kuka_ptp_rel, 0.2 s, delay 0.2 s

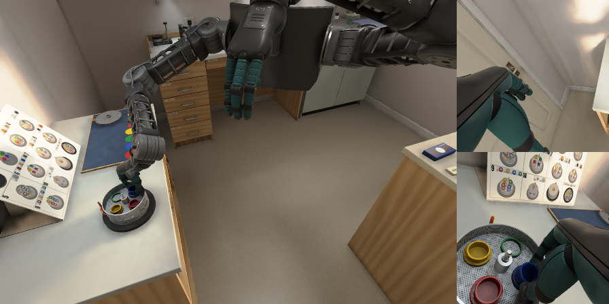R joints 61 42 -76 91 38 -109 138, 563 -314 932, 12 -1 -99, -3 -100 1, 16, tips 15 25 124, 15 66 125, 7 45 63, -11 43 56. L joints 113 34 -78 102 79 -96 66, 520 81 1338, 0 0 -100, -100 0 0, 96, tips 15 12 123, 21 -106 124, 4 -106 125, -13 -107 122. Torso joints 415. Base. Camera 872 220 1537, -66 -34 -67, -42 91 -4

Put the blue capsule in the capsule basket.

R: PTP_REL {A1 0.66, A2 -1.45, A3 0.28, A4 -3.11, A5 1.96, A6 -1.05, A7 -3.06}
R: GRIP(0.7)
